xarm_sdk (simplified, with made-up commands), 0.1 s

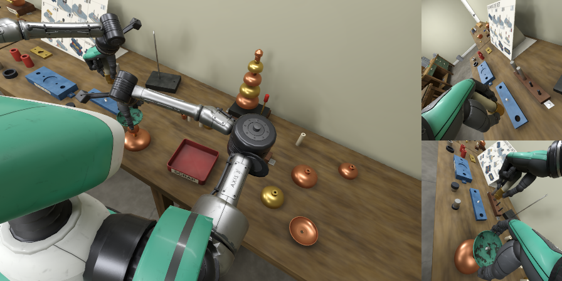R 456 122 129, -2 -1 -100, 85 53 -2, 75, tips 15 1 125, 24 92 125, 6 91 125, -10 41 58, -21 40 53. L 571 251 183, 0 0 -100, -29 -96 0, 20, tips 15 -29 124, 23 -64 126, 6 -64 126, -10 -43 56, -22 -42 51. Base. Camera -11 -249 717, 61 12 -79, 27 -96 6
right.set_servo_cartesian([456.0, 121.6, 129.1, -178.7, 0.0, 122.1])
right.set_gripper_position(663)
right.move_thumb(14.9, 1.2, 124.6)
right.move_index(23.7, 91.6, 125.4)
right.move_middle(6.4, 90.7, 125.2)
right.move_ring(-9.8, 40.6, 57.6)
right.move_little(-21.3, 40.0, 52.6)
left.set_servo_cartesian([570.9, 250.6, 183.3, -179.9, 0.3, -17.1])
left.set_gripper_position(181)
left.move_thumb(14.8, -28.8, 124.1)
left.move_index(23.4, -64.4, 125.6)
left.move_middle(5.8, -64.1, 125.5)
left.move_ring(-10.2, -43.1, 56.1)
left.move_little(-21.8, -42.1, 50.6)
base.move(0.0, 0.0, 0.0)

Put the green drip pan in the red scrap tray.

right.set_servo_cartesian([455.8, 121.6, 129.5, -178.7, 0.0, 122.1])
right.set_gripper_position(531)
right.move_thumb(16.0, 12.2, 125.4)
right.move_index(23.7, 87.0, 126.5)
right.move_middle(6.2, 85.0, 124.5)
right.move_ring(-10.0, 41.8, 56.2)
right.move_little(-21.4, 41.3, 51.4)
left.set_servo_cartesian([570.7, 250.5, 183.9, -179.9, 0.3, -17.1])
left.set_gripper_position(49)
left.move_thumb(15.9, -47.7, 118.1)
left.move_index(21.9, -54.0, 122.5)
left.move_middle(5.7, -55.5, 122.2)
left.move_ring(-10.4, -43.0, 56.0)
left.move_little(-21.1, -41.4, 51.1)
base.move(0.0, -0.1, 0.0)
